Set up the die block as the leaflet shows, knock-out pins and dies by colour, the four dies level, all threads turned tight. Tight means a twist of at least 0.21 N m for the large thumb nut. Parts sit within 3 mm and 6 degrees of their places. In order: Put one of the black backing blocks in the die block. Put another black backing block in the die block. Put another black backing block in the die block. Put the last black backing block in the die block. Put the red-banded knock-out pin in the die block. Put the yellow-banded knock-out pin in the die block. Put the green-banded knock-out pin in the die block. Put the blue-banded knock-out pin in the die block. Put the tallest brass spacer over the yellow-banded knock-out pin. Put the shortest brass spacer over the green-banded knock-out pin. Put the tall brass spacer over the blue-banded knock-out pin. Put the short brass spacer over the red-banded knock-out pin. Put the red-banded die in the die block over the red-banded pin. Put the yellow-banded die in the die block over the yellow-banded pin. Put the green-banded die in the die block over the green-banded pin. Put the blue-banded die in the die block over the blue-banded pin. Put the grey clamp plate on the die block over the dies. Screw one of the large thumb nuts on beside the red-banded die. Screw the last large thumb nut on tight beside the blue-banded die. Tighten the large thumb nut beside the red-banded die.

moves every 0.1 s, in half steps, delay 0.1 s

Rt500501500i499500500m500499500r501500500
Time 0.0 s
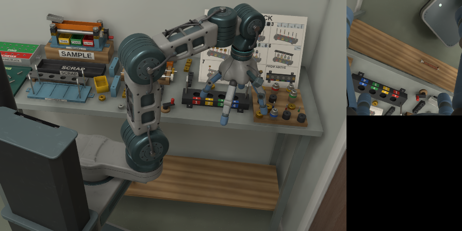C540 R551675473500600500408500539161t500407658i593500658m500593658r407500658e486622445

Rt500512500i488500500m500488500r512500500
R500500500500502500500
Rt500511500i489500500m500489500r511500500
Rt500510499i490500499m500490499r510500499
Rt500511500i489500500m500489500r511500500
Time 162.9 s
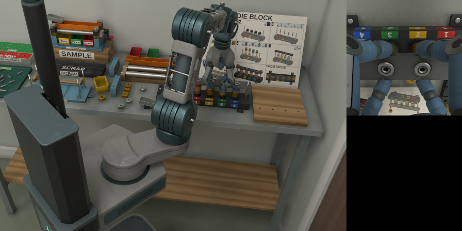C540 R551715553500600500438500578055t500465656i535500657m500539657r461500657e519626492

R500500498t500513496i478500492m502476491r524500491
Rt500504499i493500498m501493498r507500498
R500500498t500499500i501500500m500501500r499500500
R500502500500500500500t500497500i503500500m500503500r497500500
Rt500494500i506500500m500505500r495500500
Rt500490500i510500500m500508500r492500500
Rt500490500i511500500m500508500r492500500
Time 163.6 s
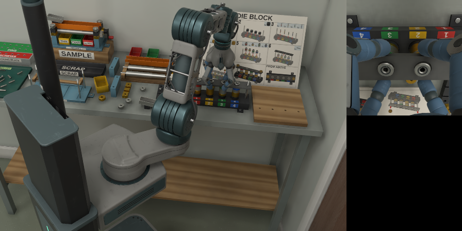C540 R551715553500600500438500578065t500460657i540500657m500544657r456500657e519626493

Rt500495500i506500500m500503500r497500500
R500492500i502500500m500499500r501500500
R498466500i499500500
R490442499t500506500i493500500m500494500r506500500
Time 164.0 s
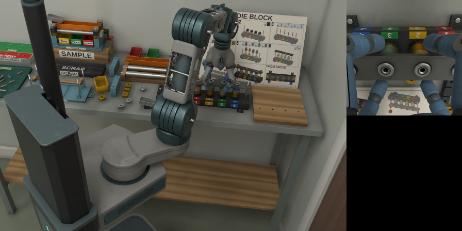C540 R551714553500600500438500578076t500453657i547500657m500548657r452500657e518626492

R466432500500496500500t500511500i488500500m500489500r511500500
R438436499500492500500i488500500m500489500r511500500
R414460500500490500500t500510500i488500500m500489500r511500500
R402484501500490502500t500510500i488500500m500489500r511500500
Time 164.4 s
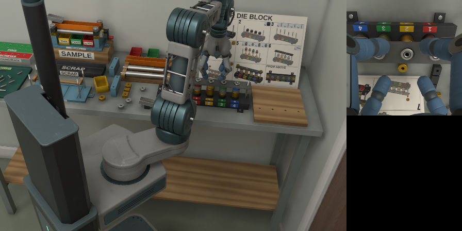C540 R541700552501600501435500576056t500463657i536500657m500538657r462500657e512623486

R396504500498490502500t500510500i489500500m500489500r511500500
R396514500498490500500t500506500i495500500m500491500r509500500
R396520500500490500500t500504500i496500500m500496500r504500500
R398524501500490502500t500499500m500499500r501500500
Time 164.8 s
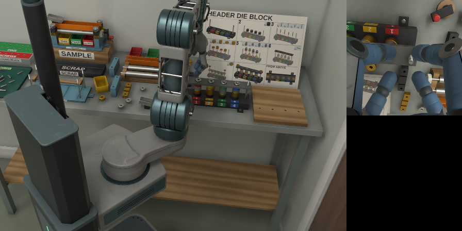C540 R519701552501600500429500571035t500473657i526500657m500527657r473500657e505622482

R400526501500492502500t500505498i489500496m500492497r508500497
R398526501500492502500t500500501i499500499m500499500r501500500
R398524501500490502500t500508497i488500494m500488495r512500495
R398524501500490502500t500514493i480500489m500479489r521500489
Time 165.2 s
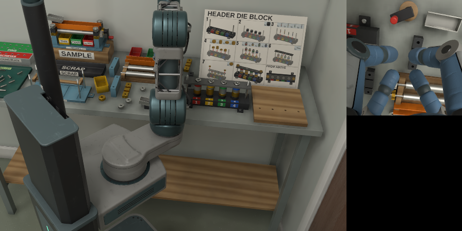C540 R496707552501600500425500566028t500475657i521500656m500523656r477500656e501622483

R398524501500490502500t500502499i497500499m500497499r503500499
R398524503500490502500t500504499i494500498m500493497r507500497
R400526501500490500500t500491505i515500507m500513506r486500507
R400526501500490500500
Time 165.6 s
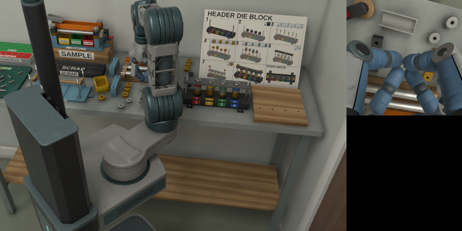C540 R474712552500600500420500560012t500482654i512500652m500513652r487500652e496622489

R398526501500490502500t500493503r489500505
R398524501500490502500
R402524501500490502500m500502501
R408522499500492502500
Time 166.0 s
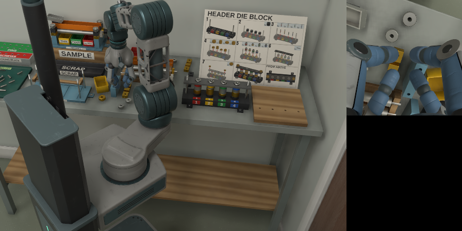C540 R452718552500600500416500554030t500476657i524500657m500524657r476500657e486622498

R426518501502492500500
R446512500502492500500
R472506500500494502500
hold
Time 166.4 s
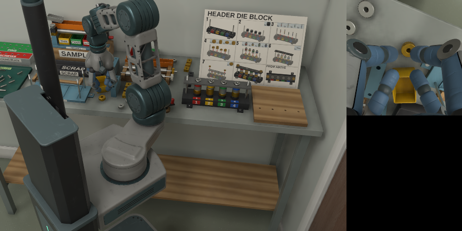C540 R437721552500600500413500549031t500475657i524500657m500525657r476500657e479623503

hold
hold
hold
hold
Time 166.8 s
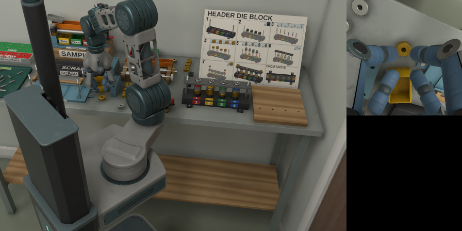C540 R437721552500600500412500548031t500475657i524500657m500525657r476500657e479623503

R502500500
hold
R502500500
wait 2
R500502498
R500516498
R500532498
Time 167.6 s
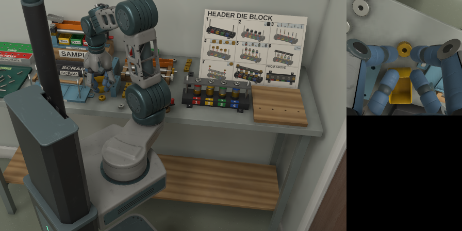C540 R438723552500600500412500548031t500475657i524500657m500525657r476500657e479623503

R500546500
R500550500
R500542500
R500530498t500504500i495500500m500495500r504500500
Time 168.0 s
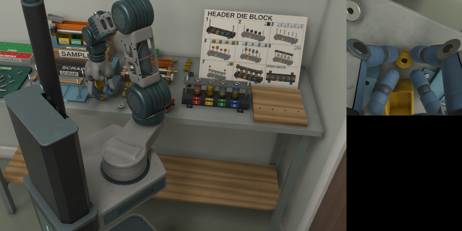C540 R437733552500600500413500548031t500475657i524500657m500525657r476500657e475624507

R500514498
R500504500502502500500t500504500r504500500
Ri501500500m500501500r499500500
Rt500504498i493500497m500493497r507500497
